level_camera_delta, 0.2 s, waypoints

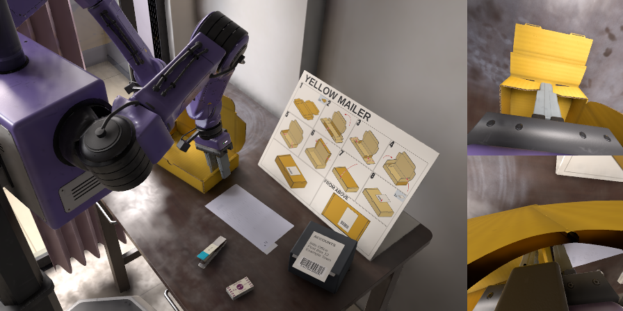R -37 926 963, 19 97 -15, 74 -24 -62, 30. L -221 916 1119, 0 100 0, 65 0 76, 0. Base. Camera 957, 0 67 74, 100 0 0

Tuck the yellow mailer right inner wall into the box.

R499463502517500522500 L500505502500499501505 B500500500
